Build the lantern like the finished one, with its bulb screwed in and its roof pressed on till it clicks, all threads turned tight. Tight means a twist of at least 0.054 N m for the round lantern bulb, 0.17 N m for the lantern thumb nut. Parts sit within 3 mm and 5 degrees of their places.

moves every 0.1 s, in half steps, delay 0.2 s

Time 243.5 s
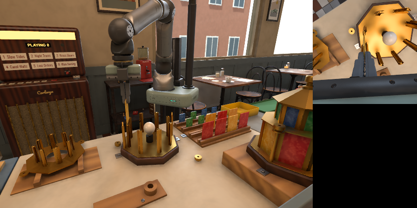C518 R470540390500600500600500506001e508452467

R500574500
R500568500
R500548500
R500530500
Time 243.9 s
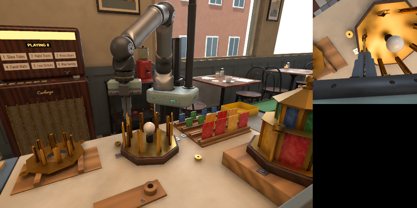C518 R470554391500600500600500506001e507456463

R500514500
hold
hold
R499500502500500500514
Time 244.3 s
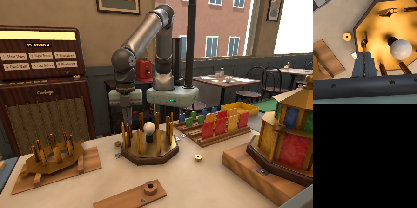C518 R470562390500600500600500506001e506459461

hold
R500500500
hold
R500490500e506498500
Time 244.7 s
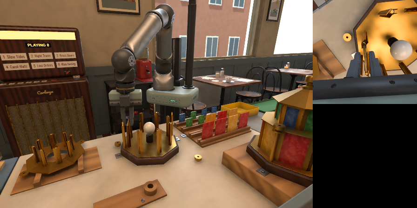C518 R470562391500600500600500506015e506459461

R500472500e508492507
R511456500500502500500
R527452501500508500500
R556464505500518500500
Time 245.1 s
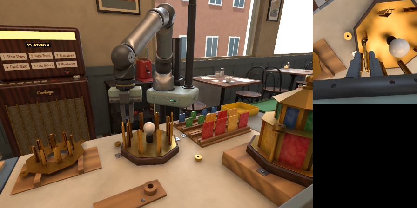C518 R470558391500600500600500506015e507458461

R582488508500530500500
R599504508500540500500
R605508508500546500500
R607508511500550500500
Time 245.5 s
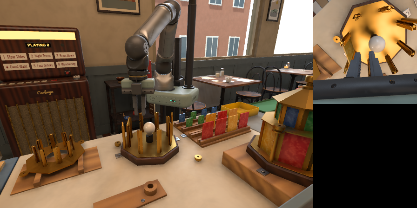C518 R484552392500600500599500488015e514453466

R607510511500552500500e570502517
R605510508500554500500
R607510509500556500500
R605508510501554498500
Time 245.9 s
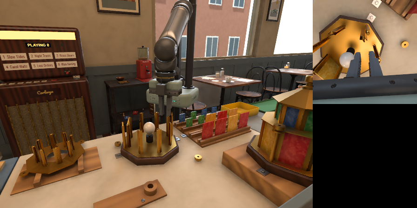C518 R508554394500600500587500452015e529452470

R607510511501550498500
R603510509500546500500
R601508509500540500500
R583516506500530500500e551520512
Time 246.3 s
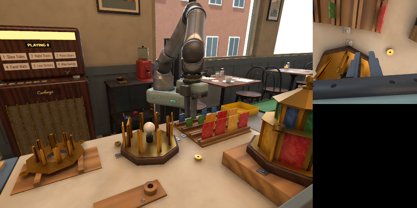C518 R532556396500600500562500421015e542454474

R554532504500520500500
R528542504
R510542502500502500500
R502530501
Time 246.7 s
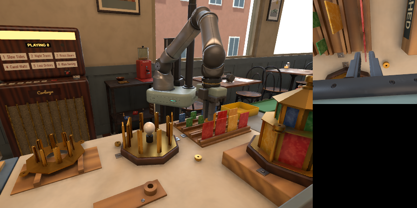C518 R547561398500600500544500410015e553458477

R498514499
hold
hold
hold
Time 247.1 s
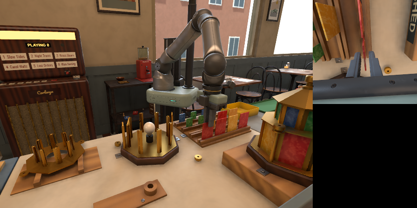C518 R548566398500600500544500410015e555461475

R500500500500500500484
hold
hold
hold
R500488500
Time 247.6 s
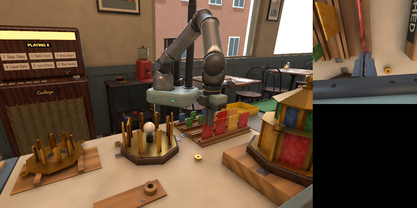C518 R548566398500600500544500410002e555461475

R500470500
R498444499
R496418499
R484404496500504500500
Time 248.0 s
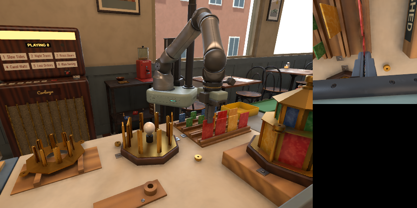C518 R548562398500600500544500410001e554460476

R464406489500510500500e477472517
R438424482500520500500e476484502
R415448476500536500500e473496486
R402468471500550500500
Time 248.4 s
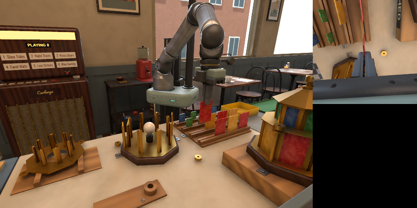C518 R542542396500600500539500408001e550453481

R398480470500554500500
R398486470500554500500
R398488470500556500500
R396486469500558500500
